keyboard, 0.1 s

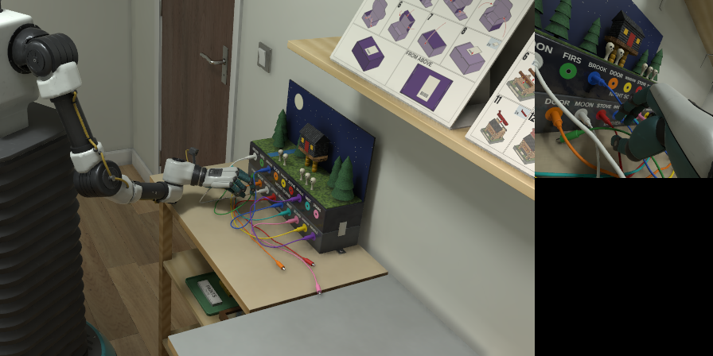R 17 1008 1784, 71 69 13, 70 -67 -26, 22, tips 15 28 124, 23 65 125, 6 66 125, -10 40 66, -21 39 60. Base. Camera 1067, 4 47 88, 100 -8 0

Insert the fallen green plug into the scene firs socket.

> d4 f3 w2
